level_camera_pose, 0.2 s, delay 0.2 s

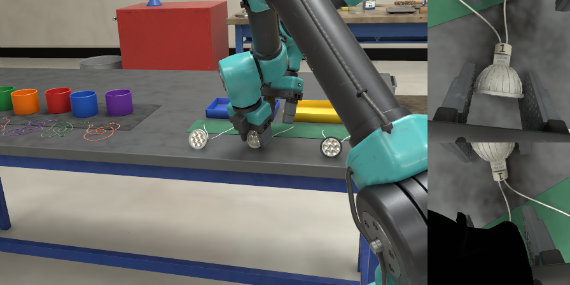R 145 398 1196, -18 93 -33, -78 7 62, 48. L 84 421 1129, 22 91 35, 73 8 -67, 48. Camera 449, -2 36 93, 100 5 0
R536599549482593467422507562048 L521605532522591535573508433048

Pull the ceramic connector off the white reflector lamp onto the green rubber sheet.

L522600533519591536572512432039
